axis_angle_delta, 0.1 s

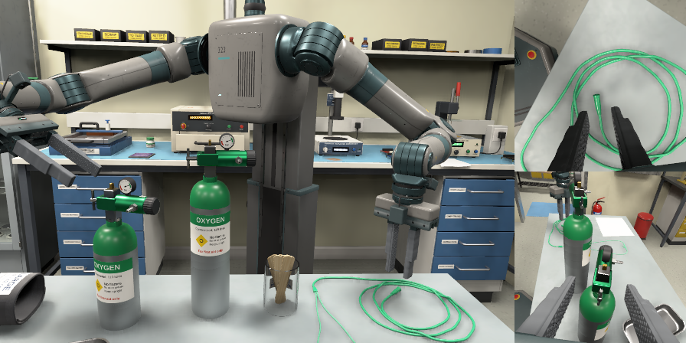R 629 69 301, -42 75 -52, 87 49 0, 70. L 121 519 67, 0 0 -100, 13 99 0, 32. Base. Camera 946 774 472, -75 -63 -22, -65 76 2

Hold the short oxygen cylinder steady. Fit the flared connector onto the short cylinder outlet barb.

right position: 0.1 0.4 -0.7; rotation: 0.56 0.19 -0.80 1.8
left position: -0.8 -0.3 -1.0; rotation: 0.86 -0.01 -0.52 0.4
base: 0.0 0.0 0.0
